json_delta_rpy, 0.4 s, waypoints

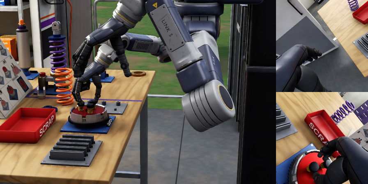R 470 -94 102, 0 0 -100, 92 39 0, 36, tips 15 21 124, 24 72 125, 6 72 125, -10 40 63, -22 39 58. L 305 369 328, 0 0 -100, -100 0 0, 96, tips 15 12 123, 21 -106 124, 4 -106 125, -13 -107 122, -28 -104 102. Base. Camera 61 1433 603, 14 -95 -29, -99 -15 -1

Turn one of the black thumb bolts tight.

{"right": {"position": {"x": 30.0, "y": -17.6, "z": -1.6}, "rotation": {"roll": -0.3, "pitch": 0.1, "yaw": -6.9}, "grip": 0.25, "thumb": {"thumb_x": 0.5, "thumb_y": 5.5, "thumb_z": -0.5}, "index": {"index_x": -0.5, "index_y": -2.5, "index_z": 0.0}, "middle": {"middle_x": 0.0, "middle_y": -3.0, "middle_z": -0.5}, "ring": {"ring_x": 0.0, "ring_y": 0.0, "ring_z": 2.5}, "little": {"little_x": 0.7, "little_y": 0.8, "little_z": 0.6}}, "left": {"position": {"x": 0.1, "y": -0.1, "z": 0.0}}, "base": {"forward": 0.0, "left": -0.1, "turn_left": 0.0}}
